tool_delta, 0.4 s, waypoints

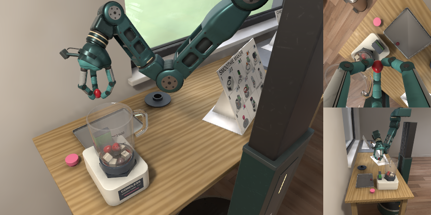R -212 435 674, -8 99 -11, 60 13 79, 22, tips 0 -18 152, 17 10 152, -17 10 152. Base. Camera 742, -1 59 81, 100 2 0

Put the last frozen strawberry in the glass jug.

R415445480527493475485t500508496i488493494m512493494 B500500500
